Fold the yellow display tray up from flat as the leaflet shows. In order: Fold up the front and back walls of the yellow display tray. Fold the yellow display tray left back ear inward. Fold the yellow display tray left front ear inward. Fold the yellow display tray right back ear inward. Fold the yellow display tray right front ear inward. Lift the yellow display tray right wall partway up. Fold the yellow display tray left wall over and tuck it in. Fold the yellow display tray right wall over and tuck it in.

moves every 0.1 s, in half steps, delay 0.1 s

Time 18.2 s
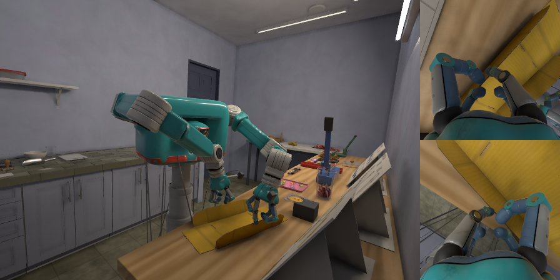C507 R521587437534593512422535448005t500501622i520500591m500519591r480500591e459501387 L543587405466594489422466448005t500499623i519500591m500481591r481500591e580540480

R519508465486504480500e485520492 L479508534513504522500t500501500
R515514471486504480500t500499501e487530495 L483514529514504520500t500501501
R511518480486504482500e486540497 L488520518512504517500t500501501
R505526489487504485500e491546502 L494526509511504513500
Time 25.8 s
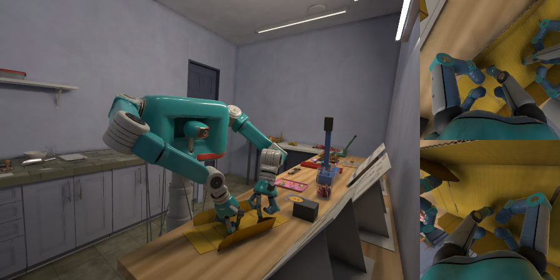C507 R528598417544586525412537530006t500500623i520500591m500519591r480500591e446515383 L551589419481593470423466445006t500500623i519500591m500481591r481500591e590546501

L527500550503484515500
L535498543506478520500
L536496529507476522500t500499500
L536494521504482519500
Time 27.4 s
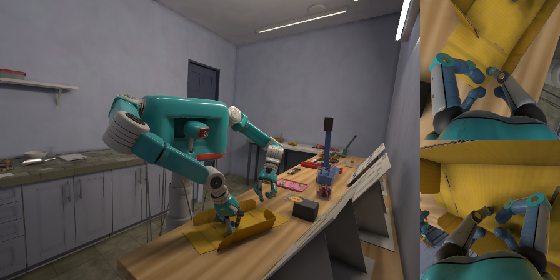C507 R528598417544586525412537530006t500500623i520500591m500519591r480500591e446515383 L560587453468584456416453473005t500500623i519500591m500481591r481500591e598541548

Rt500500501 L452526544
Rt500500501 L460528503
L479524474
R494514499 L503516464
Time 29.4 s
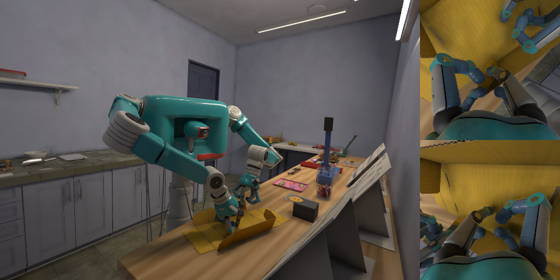C507 R528598417544586525412537530006t500500623i520500591m500519591r480500591e446515383 L539589438474594480433467433006t500500623i519500591m500481591r481500591e588553510

hold
hold
L500500498
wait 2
L500498500
hold
Rt500500501 L495498503
L488498507
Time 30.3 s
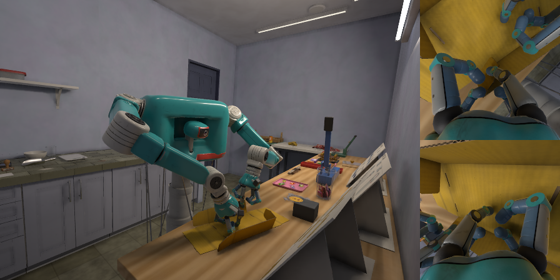C507 R528598417544586525412537530006t500500623i520500591m500519591r480500591e446515383 L539590438474594480433467433006t500500623i519500591m500481591r481500591e588553510

L495498503
L516498492
L542500489496504501500
L559500496487512501500
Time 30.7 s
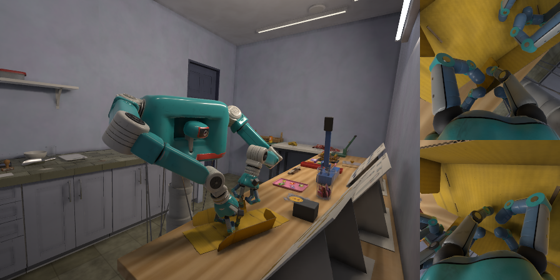C507 R528598417545586525412537530006t500500623i520500591m500519591r480500591e446515383 L542590437473594479432466434006t500500623i519500591m500481591r481500591e589552511

L564500509480518499500
L556496524474522498500e525490574
L534480521478520497500
L511456498486512499500
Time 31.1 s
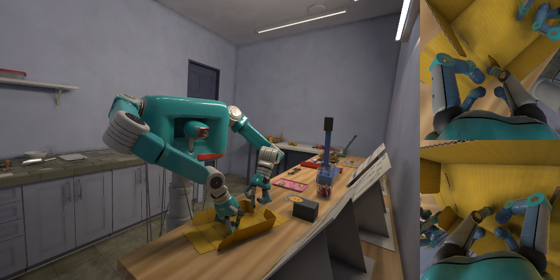C507 R528598417544586525412537530006t500500623i520500591m500519591r480500591e446515383 L553588441471590468424458451006t500500623i519500591m500481591r481500591e595549524

L493454476497500503500
L485474470508484510500
L480490471513474513500
L478494472515472514500
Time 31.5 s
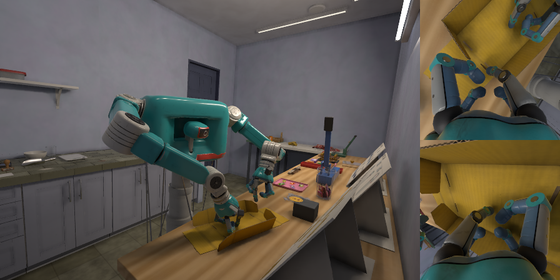C507 R528598417545586525412537530006t500500623i520500591m500519591r480500591e446515383 L551582436468589468429455446006t500500623i519500591m500481591r481500591e594549517

R494508501 L477494474517472516500
R492496498 L477494474517472516500
R490466498 L477496474515472516500
R491424496t500501499 L477496478513472515500
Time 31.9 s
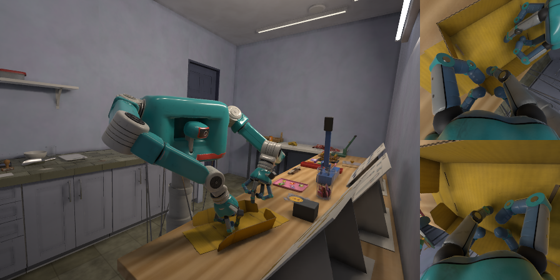C507 R527596417543587525411536530007t500499624i520500591m500519591r480500591e445513382 L545581429464589472450456425006t500500623i519500591m500481591r481500591e590551510

R488416491498498500500 L476496480515472516500
R485448478497494497500 L476498482515472514500
R483478453495492495500e470480489 L476498482515472514500
R481490424491492494500 L476498482515472516500
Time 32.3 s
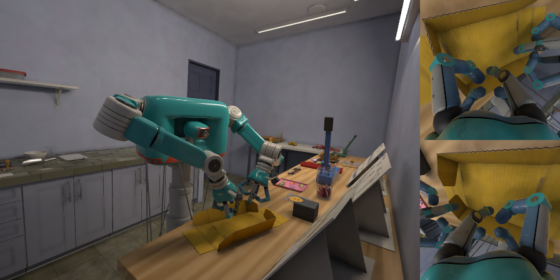C507 R524584413544586525411537527006t500500623i520500591m500519591r480500591e439505379 L541581425460588474470460413006t500500623i519500591m500481591r481500591e586553504

R482492403489490493500 L480498487511480513500
R482494395489490493500 L489498495505490505500
R480498405491490494500 L496496499
R477502426491492494500
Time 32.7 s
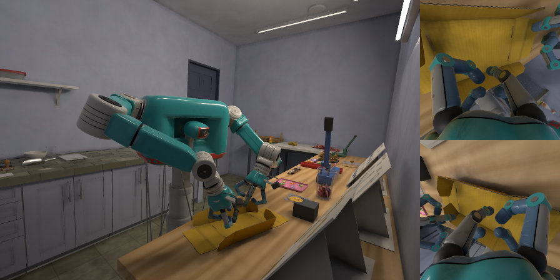C507 R521583392546586522412543518006t500500623i520500591m500519591r480500591e430506377 L537581423457587475484465408006t500500623i519500591m500481591r481500591e584554502

R476516447493494496500
R478540464
R483542477
R492522492
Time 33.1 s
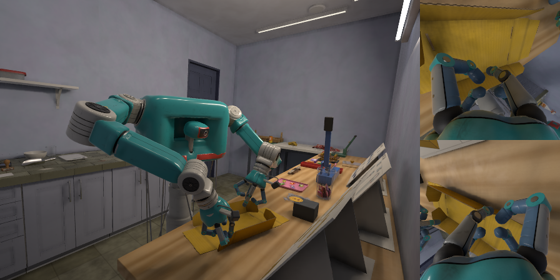C507 R516591381547586521412545513006t500500623i520500591m500519591r480500591e426512377 L537581423457587475484465408006t500500623i519500591m500481591r481500591e584554502

hold
hold
hold
hold
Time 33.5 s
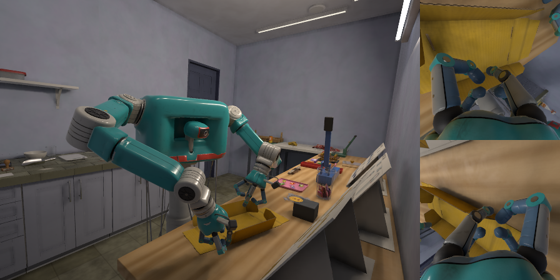C507 R515591380547586521412546513006t500500623i520500591m500519591r480500591e426513377 L537581423457587474483465408006t500500623i519500591m500481591r481500591e584554502

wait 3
L490540500e481522510
L482580498500498500500
L484580500
R498498501 L494556501
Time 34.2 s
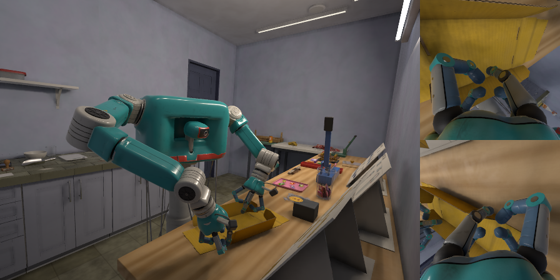C507 R515591380547586521412546513006t500500623i520500591m500519591r480500591e426513377 L535594422457587474484465408006t500500623i519500591m500481591r481500591e579559504

R486510507 L501538502
R473520516500498500500 L505526505
R468514529498496500500 Lt500500501
R474504539498496500500 L507518506
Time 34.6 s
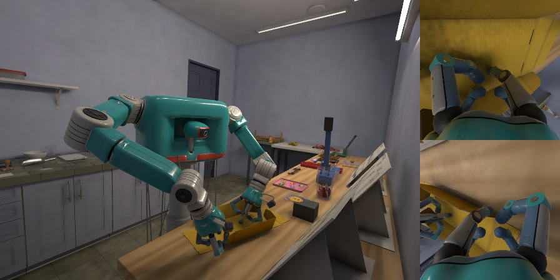C507 R511594383547586521412546512006t500500623i520500591m500519591r480500591e422513377 L535598422457586473484463408006t500500623i519500591m500481591r481500591e578560506

R483498545494494501500
R488494549487488501500
R501488548483482502500
R512486546479476503500
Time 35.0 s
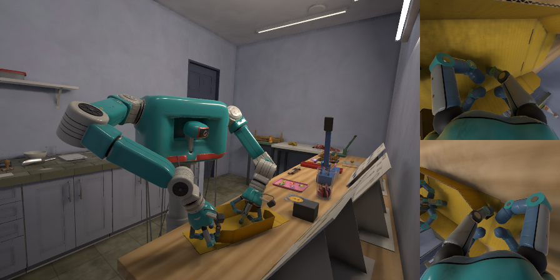C507 R508594393546587518411546502006t500500623i520500591m500519591r480500591e423508376 L535598422456586473484463408005t500499623i519500591m500481591r481500591e578560506

R521486540474474504500e545474503 Lt500501501
R527486531474476504500e552474504
R533486526476476505500e553484509
R538490522478474507500e555486511
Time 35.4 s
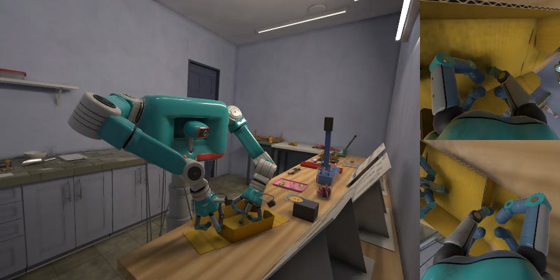C507 R512591400541591510412542478006t500500623i520500591m500519591r480500591e433504377 L535598422456586473484463409005t500500623i519500591m500481591r481500591e578560506

R552490513480476506500e566488516
R560496506482482506500e565492520
R553494494489490503500
R536496488 Lt500501500
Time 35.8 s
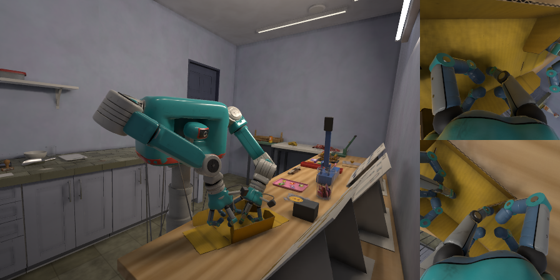C507 R523590402536593503416534458006t500500623i520500591m500519591r480500591e446502381 L535598422456586473484463408005t500500623i519500591m500481591r481500591e579560506

R512498495
R489498502502502499500
R461500507507506498500 L505518505
R439500504513514497500
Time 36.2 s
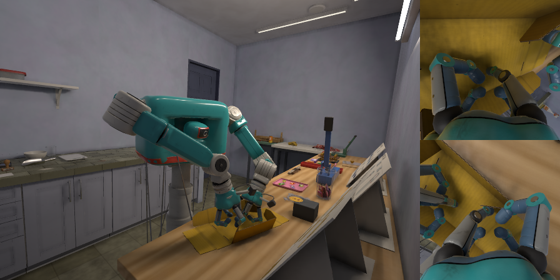C507 R524589402537593503416535459006t500500623i520500591m500519591r480500591e444502380 L535598422456586473484463408006t500500623i519500591m500481591r481500591e578560506

R440500494517520496500
R453498482522524495500
R464494477520520494500
R470490478516512494500
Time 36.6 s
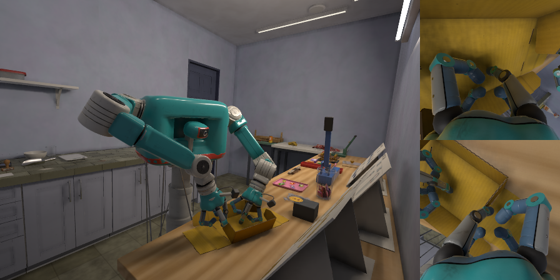C507 R512589400541591510412542477006t500500623i520500591m500519591r480500591e430503376 L535598422456586473484463408006t500500623i519500591m500481591r481500591e579560506

R472492487502496492500e460492495 Lt500500501
R474492496488480491500e470488497
R476494507482474489500e470492497
R472496514480472489500e467500498
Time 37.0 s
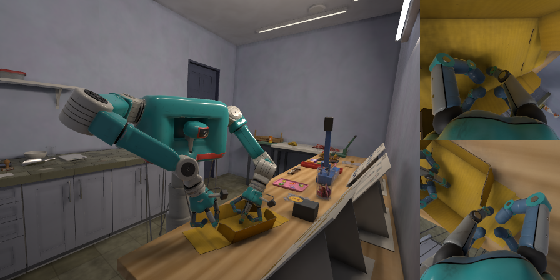C507 R505587398547588511418547468006t500500623i520500591m500519591r480500591e422502375 L535598422456586473484463409005t500500623i519500591m500481591r481500591e578560506

R469498519480472489500e467500498
R466496523480472489500
R460498527482474489500
R456498530484476490500
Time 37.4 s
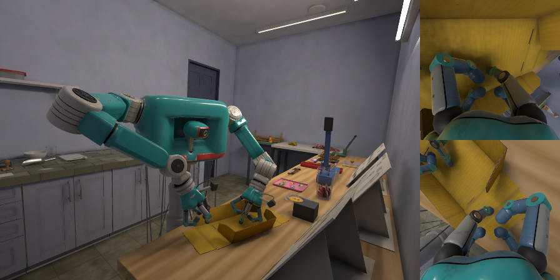C507 R499587403552585509430548447006t500500623i520500591m500519591r480500591e413503375 L535598422456586473484463408006t500500623i519500591m500481591r481500591e578560506

R442502546491486494500
R430506561496494499500
R440514568e456542512
R466520566e483548510
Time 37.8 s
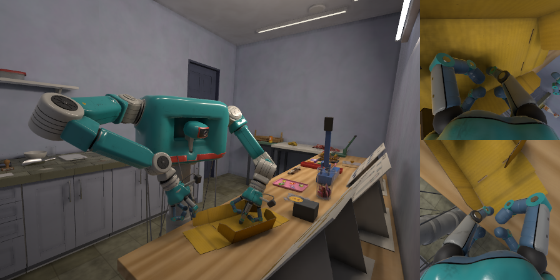C507 R486588414554584508437547438006t500500623i520500591m500519591r480500591e401510377 L535598422457586473484463408005t500500623i519500591m500481591r481500591e578560506

R498526551
R522528530
R531522499
R531510473
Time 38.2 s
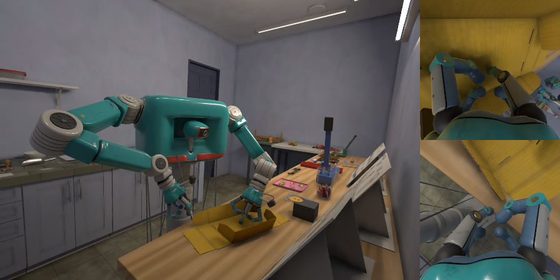C507 R487594423554584508437547438006t500500623i520500591m500519591r480500591e405519379 L535598422456586473484463408005t500500623i519500591m500481591r481500591e578560506

R529502458502502500500
R529498456503504503500e523474491
R535496459505506505500e537470490
R543492465508510510500e552466490
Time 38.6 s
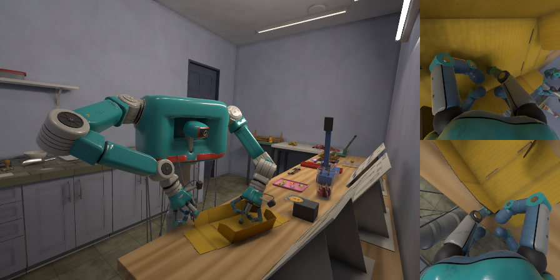C507 R493594414552585509434547441006t500500623i520500591m500519591r480500591e411514377 L535598422457586473484463408005t500500623i519500591m500481591r481500591e578560506

R549484477513516515500e563464493
R551480492516522520500e573466497
R552482506517524523500
R551484520515522522500
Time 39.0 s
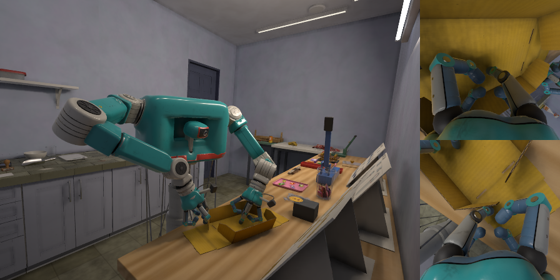C507 R502592411543590511422543454006t500500623i520500591m500519591r480500591e426507376 L535598422457586473484463408005t500500623i519500591m500481591r481500591e578560506

R545486534513520522500
R541490545512520519500
R527494552509514513500 Lt500501500
R514496551504506507500
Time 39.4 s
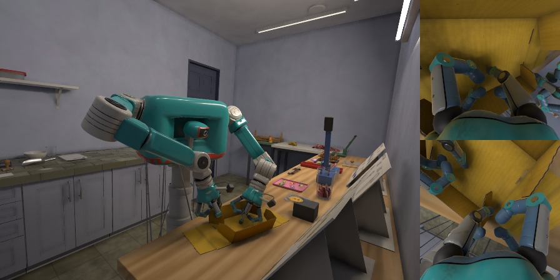C507 R511590419531594514411534471006t500500623i520500591m500519591r480500591e440507379 L535598422456586473484463408005t500500623i519500591m500481591r481500591e578560506

R505498532501502502500
R503498511
hold
hold
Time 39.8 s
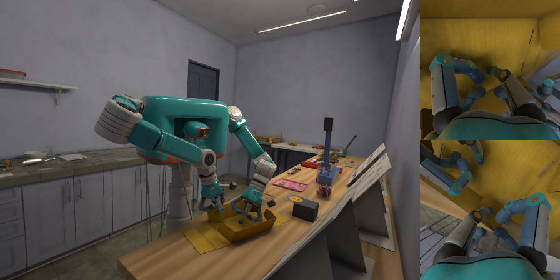C507 R512589424530594514410533473006t500500623i520500591m500519591r480500591e442508380 L535598422457586473484463408006t500500623i519500591m500481591r481500591e578560506

Lt500500501
hold
R500500498
R501500496 Lt500500501
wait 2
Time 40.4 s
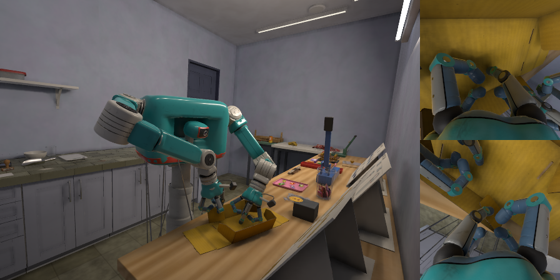C507 R512590424530594514410533473006t500500623i520500591m500519591r480500591e442508380 L535598422456586473484463408005t500500623i519500591m500481591r481500591e578560506

hold
hold
R499500496e504494501
R493500469499496498500
R485498441496492493500
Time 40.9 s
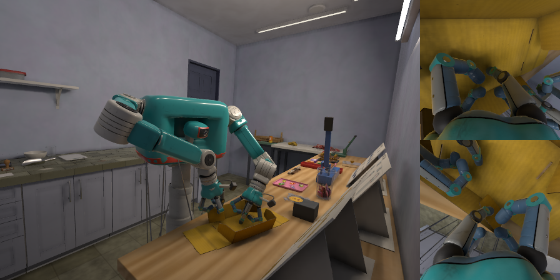C507 R512590421530594514410533471006t500500623i520500591m500519591r480500591e441507379 L535598422456586473484463409005t500500624i519500591m500481591r481500591e578560506

R473498440491486486500
R462500454488482481500
R457496467488484481500 Lt500501500
R458492478489492485500
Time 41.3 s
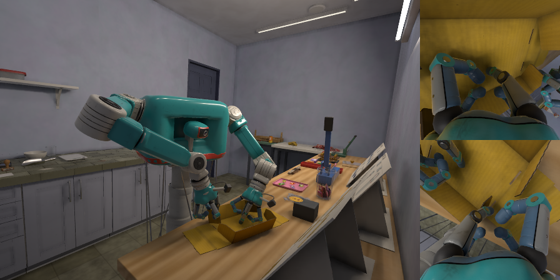C507 R505590411539591512417540460006t500500623i520500591m500519591r480500591e426506376 L535598422456586473484463408005t500500624i519500591m500481591r481500591e578560506

R465494483494510492500
R471498485500528498500
R473500483504534501500e465516502
R475500484506536501500e471510501
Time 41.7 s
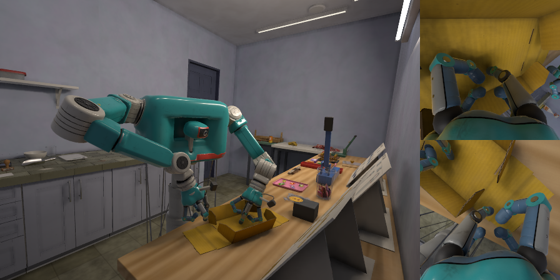C507 R497589407545589503415544471006t500500623i520500591m500519591r480500591e416508376 L535598422457586473484463408006t500500623i519500591m500481591r481500591e578560506

R477500484505536503500e473514502
R477500486503536503500e474520504
R477498484504536501500e476514505
R479500485504534501500e480516506
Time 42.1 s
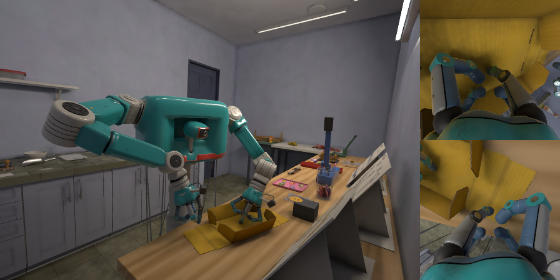C507 R493589404543590495410543494006t500500623i520500591m500519591r480500591e410511376 L535598422456586473484463408006t500500623i519500591m500481591r481500591e578560506

R481502485503534503500e485516504
R483502484503536503500
R485502484503536503500
R487502485504534501500
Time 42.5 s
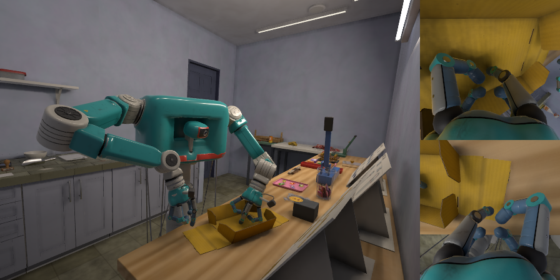C507 R488589401540591486411542519006t500500623i520500591m500519591r480500591e407515377 L535598422457586473484463408006t500500623i519500591m500481591r481500591e578560506

R489502485504534501500 Lt500499500
R489502485503536503500
R492504484505536503500
R496506485506534501500
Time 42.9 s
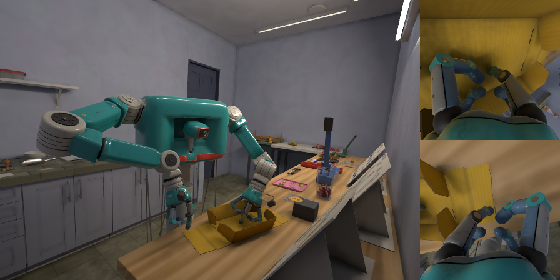C507 R485590397533592478420539546006t500500623i520500591m500519591r480500591e406518378 L535598422456586473484463408006t500500623i519500591m500481591r481500591e578560506

R497506485504534501500e510512502
R500506484503534503500e514510501 Lt500500501
R502508482503536503500e516514502
R504508483504536501500
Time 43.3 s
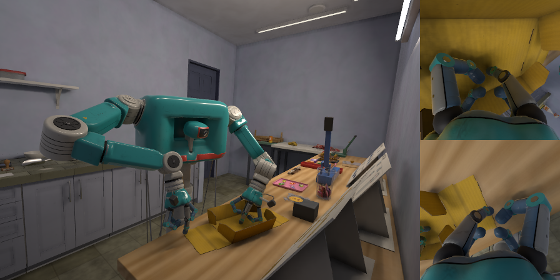C507 R485592393525593473435537566006t500500623i520500591m500519591r480500591e408521379 L535598422457586473484463409005t500500623i519500591m500481591r481500591e578560506

R506508483504536501500
R508508483503532503500
R506506491501520502500
R503502497
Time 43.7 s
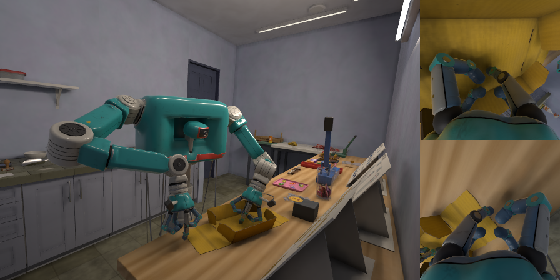C507 R486594390518594470450535580006t500500623i520500591m500519591r480500591e412524380 L535598422457586473484463408005t500500624i519500591m500481591r481500591e578560506

hold
hold
R510512500 L505516505t500501500
R518526502502498500500
